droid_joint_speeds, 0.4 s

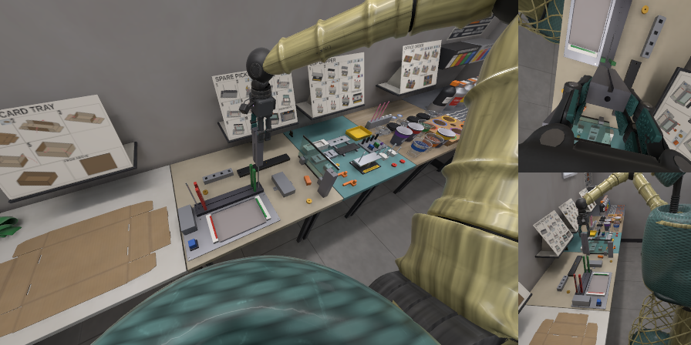R joints 136 33 46 111 122 66 -47, 676 -128 366, 1 0 -100, 97 23 0, 49. Torso joints 775. Base. Head -11 48. Camera 127 -15 762, 65 -13 -75, -19 -98 0

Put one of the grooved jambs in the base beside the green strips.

[-0.13, -0.03, -0.07, 0.06, -0.14, -0.17, 0.08, 0.66, 0.000, 0.000, 0.000, 0.000, 0.00, 0.00]
